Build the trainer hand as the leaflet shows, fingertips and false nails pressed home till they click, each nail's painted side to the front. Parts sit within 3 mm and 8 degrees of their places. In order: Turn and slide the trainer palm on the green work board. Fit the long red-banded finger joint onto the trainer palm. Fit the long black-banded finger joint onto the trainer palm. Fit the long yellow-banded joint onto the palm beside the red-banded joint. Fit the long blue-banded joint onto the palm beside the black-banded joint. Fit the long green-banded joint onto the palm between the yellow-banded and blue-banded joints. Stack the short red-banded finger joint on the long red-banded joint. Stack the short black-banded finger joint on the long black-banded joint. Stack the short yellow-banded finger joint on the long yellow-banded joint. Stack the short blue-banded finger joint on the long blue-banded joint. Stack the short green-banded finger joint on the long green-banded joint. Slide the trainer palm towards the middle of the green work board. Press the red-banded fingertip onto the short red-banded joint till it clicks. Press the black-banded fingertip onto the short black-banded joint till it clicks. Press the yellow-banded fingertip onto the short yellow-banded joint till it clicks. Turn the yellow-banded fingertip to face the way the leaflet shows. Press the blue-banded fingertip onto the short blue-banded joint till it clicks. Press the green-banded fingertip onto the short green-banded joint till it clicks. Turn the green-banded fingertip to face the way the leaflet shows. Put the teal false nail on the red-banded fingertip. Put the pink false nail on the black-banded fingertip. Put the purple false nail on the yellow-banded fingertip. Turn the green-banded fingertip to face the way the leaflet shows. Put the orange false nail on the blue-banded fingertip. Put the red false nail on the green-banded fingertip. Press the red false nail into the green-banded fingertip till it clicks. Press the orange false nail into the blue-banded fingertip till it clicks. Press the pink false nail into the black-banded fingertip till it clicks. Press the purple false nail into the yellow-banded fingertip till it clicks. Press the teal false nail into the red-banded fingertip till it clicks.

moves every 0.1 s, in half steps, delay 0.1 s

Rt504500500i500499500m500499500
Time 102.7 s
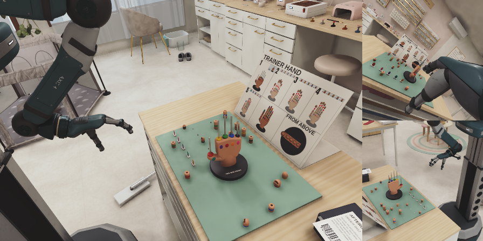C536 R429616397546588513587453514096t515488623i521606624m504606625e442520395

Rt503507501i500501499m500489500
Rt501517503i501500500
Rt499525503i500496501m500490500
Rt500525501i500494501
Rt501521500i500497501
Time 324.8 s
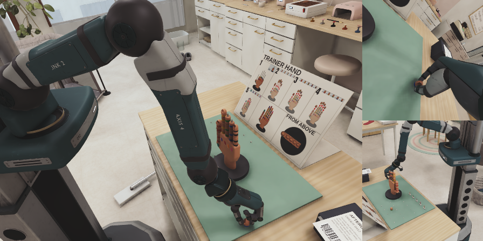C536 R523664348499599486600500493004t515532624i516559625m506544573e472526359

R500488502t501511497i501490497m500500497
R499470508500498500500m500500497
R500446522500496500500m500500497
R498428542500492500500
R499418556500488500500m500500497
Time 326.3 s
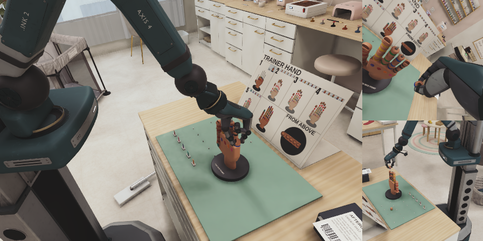C536 R522611384503599486598500522004t515533624i516559625m506545563e442485381

R497460581500484502500
R498486568500486502500
R501504552500490500500
R501508532500494500500
hold
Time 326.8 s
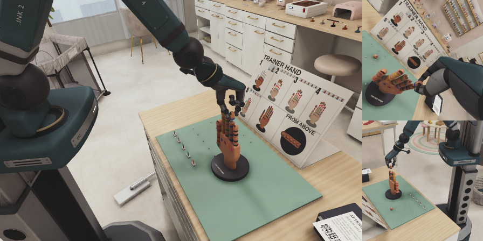C536 R521605400505599487594500533004t515533624i516559625m506545563e439483386

R498502504
hold
hold
hold
R500506504500500500500t503519494i503484494m500500501
R503512506t504528489i505475489
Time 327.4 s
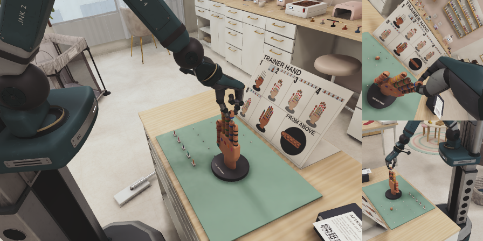C536 R521606402505599487594500534004t515533624i516559625m506545563e439484386

R502516504t504528488i505474488
R502514502t504528487i505473487
R500510500t504528488m500500499
hold
hold
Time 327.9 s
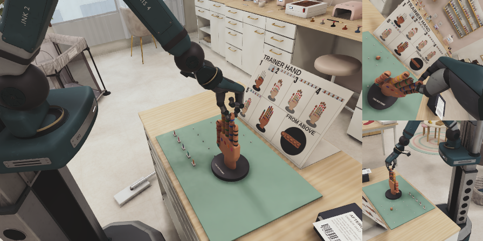C536 R521608402505599487594500534002t515534624i516559625m506545563e441485387

hold
R500510500
R500514500
R500518502500500500500
R500520502
R500520502
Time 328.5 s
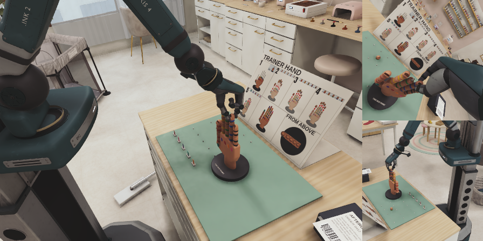C536 R521609402505599487594500534002t515534624i516559625m506545563e443486387

hold
hold
R500504500498498500500t505525490i504476490
R498498500496494498500t505522491i503479491
R498498500490486495500t505520492i503480492
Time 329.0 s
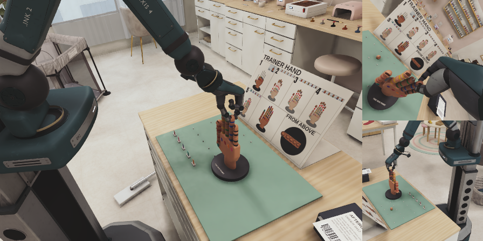C536 R521610402505599486594500535002t515534624i516559625m506545563e442486387

R498498502485478493500t504519493i503481493
R496500502483474491500t503518493i503482493
R496500502481474490500t502517494
R496500502485478491500i503483493
R498500502489484493500t501516495i503483494
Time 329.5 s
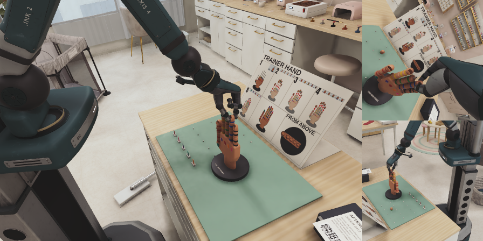C536 R521610402516595475585500553003t517534624i516559626m506545563e442485388

R498500502494492497500
R500500500498496498500
R500500500t500516495
hold
Rt500512496i502487496
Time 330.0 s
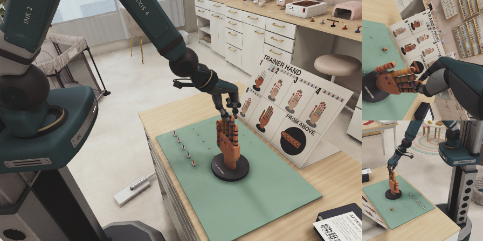C536 R521610402520594472582500558003t517534624i516559626m506545563e442485388

Rt500504499i501496499
Rt500499500i500501500
Rt500497500i500503500
Rt500495500i499505500
Rt499493499i499507499m500499505
Rt499495500i500504500m500499504
Rt499498500m500499508
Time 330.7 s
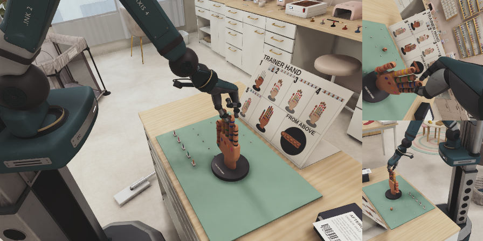C536 R521610402520594472582500558013t517527624i515567626m506544566e442485388

R500500500502502502500t499500500m500500505
R502500498509512505500t499501500
R504498496517524509500i500499499m500500502
R504498496521530512500m500500502
R504498498519528510500m500500502
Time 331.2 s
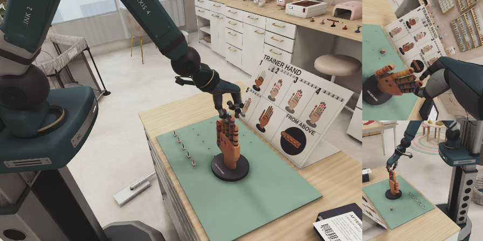C536 R521610402511597480589499546013t516527624i516566625m506544571e442485387

R502500498513518507500m500500502
R500500500m500500502
hold
hold
Rt500505500i500497500
hold
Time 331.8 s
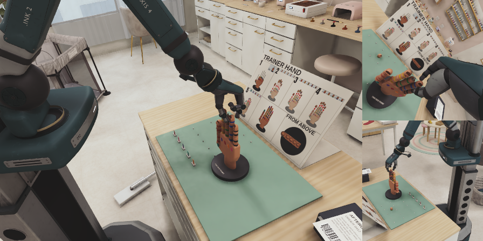C536 R521610402507599484592500538013t516527624i516566625m507544574e442486387

Ri500496500
Rt500504500i500496500
Rt500504500i500496500
Rt499499500i500496500
Rt500502499i500498499
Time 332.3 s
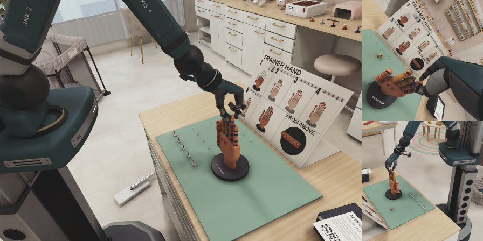C536 R521610402507599484592500538005t515532625i516561626m507544574e442486387

Rt500508498i501493498m500500498
Rt501515496i502488496m500500497
Rt501516495i502486495
Ri502486495m500500497
Rm500500497
R500500500498498500500t502515495m500500497
R500500500496494498500m500500497
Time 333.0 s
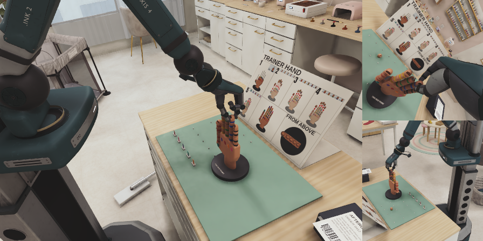C536 R521610402507599484592500538002t515534624i516560625m507544569e442486387

R500500500494490497500
R500500500491488495500m500500497
R500500500491488495500
Rm500500497
R500500500
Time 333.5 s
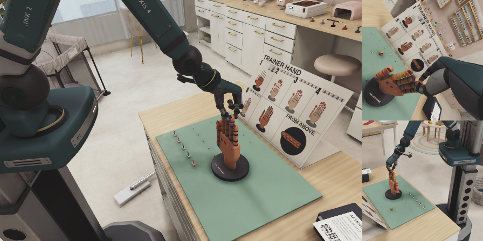C536 R521610402512597479588500547002t516534624i516560625m507544566e442485387

hold
Rt500515495m500501498
Rt500511497i502489497m500501499
Rt500504499i501496499
Rt500499500i500501500m500499501
Rt500497500i499503500
Rt500496500i500504500
hold
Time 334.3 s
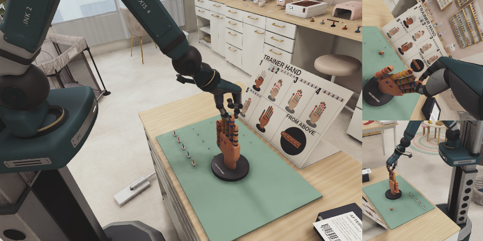C536 R521610402512597479588500547006t517532624i515562625m507544564e442485387

Rt500497500i500502500m500500501
Rt499497500m500500502
Ri499501500m500500506
Rm499500508
Ri500501500
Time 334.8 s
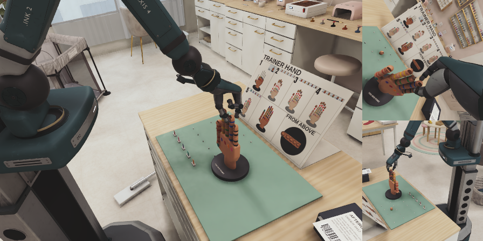C536 R521610402512597479588500547011t516528624i515565625m507544568e442485387

R500500498506510503500m499500505
R502500498513518507500m500500502
R502500498510514505500m500500502
R502500500504506502500
hold
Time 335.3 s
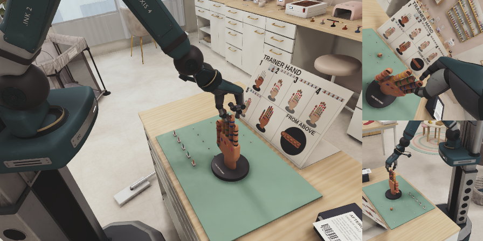C536 R521610402507598484592500539012t516527624i515566625m506543574e442486387

hold
R498478502t500498500i500501500
R495460510500498500500
R487460531500494500500
R479474556500488502500
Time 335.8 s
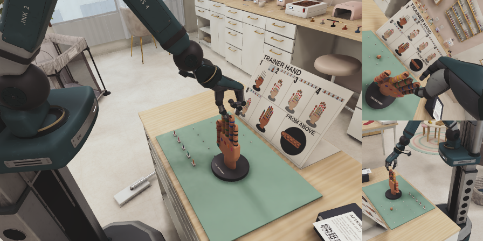C536 R521605403507598484592499540014t515526624i516567625m506543574e438483387

R473488579502484502500
R470504593502482502500
R478526596502482502500
R492550591502484502500
R507570582502488502500
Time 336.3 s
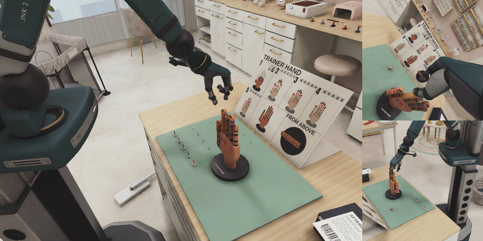C536 R515606424508599486585500553015t515526624i516567625m506544574e439485396

R516582569502490500500
R523590558502492500500
R527594550
R530596544502496500500
R532596539
